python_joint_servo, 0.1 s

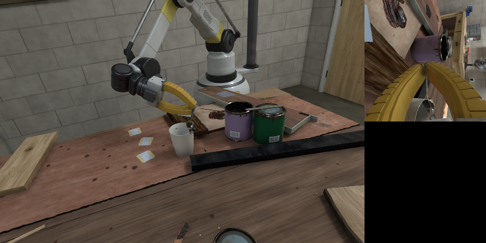R joints 42 52 132 63 111 -12, 592 -209 94, 29 86 -42, 10 41 91, 0. Torso joints 7. Camera 1203 -249 380, -88 -1 -47, 6 99 -12
arm.servo_j([0.726, 0.903, 2.308, 1.102, 1.930, -0.212])
arm.gripper.move(0.000)
torso.move(0.007)

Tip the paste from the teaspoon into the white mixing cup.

arm.servo_j([0.730, 0.909, 2.316, 1.119, 1.930, -0.200])
